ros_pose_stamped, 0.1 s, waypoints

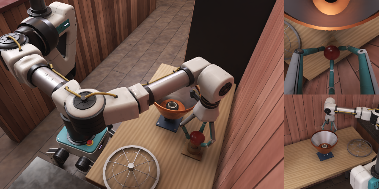R 707 -121 95, 0 0 -100, 96 29 0, 52, tips 0 -32 198, 28 17 199, -28 16 199. Camera 665 -624 793, -25 66 -71, 94 35 0
pose: {position: {x: 0.7073, y: -0.1207, z: 0.0950}, orientation: {x: -0.597, y: -0.802, z: -0.002, w: 0.001}}
gripper: {position: 0.0519}
thumb: {thumb_x: 0.0000, thumb_y: -0.0318, thumb_z: 0.1985}
index: {index_x: 0.0284, index_y: 0.0171, index_z: 0.1990}
middle: {middle_x: -0.0276, middle_y: 0.0165, middle_z: 0.1993}

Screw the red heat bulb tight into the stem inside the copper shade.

pose: {position: {x: 0.7100, y: -0.1249, z: 0.1588}, orientation: {x: -0.512, y: -0.859, z: -0.002, w: 0.002}}
gripper: {position: 0.0374}
thumb: {thumb_x: 0.0000, thumb_y: -0.0167, thumb_z: 0.1948}
index: {index_x: 0.0081, index_y: 0.0049, index_z: 0.1929}
middle: {middle_x: -0.0075, middle_y: 0.0045, middle_z: 0.1931}
